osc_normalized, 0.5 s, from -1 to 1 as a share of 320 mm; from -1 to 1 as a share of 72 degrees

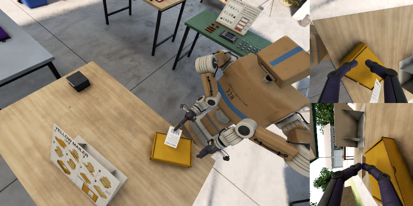R 508 -44 185, 90 21 -39, -36 -16 -92, 0, tips 0 -5 146, 0 6 146. L 456 142 169, 30 0 -95, 94 18 30, 18, tips 0 17 146, 0 -17 146. Base. Camera 869 112 952, -36 -40 -84, -87 48 15

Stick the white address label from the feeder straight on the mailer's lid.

[0.020, 0.070, -0.045, -0.012, -0.046, 0.069, 1.00, 0.000, 0.000, 0.000, 0.000, 0.000, 0.000, 0.112, -0.045, 0.035, -0.157, -0.024, 0.454, 0.72, 0.000, 0.000, 0.000, 0.000, 0.000, 0.000, 0.000, 0.000, 0.000]
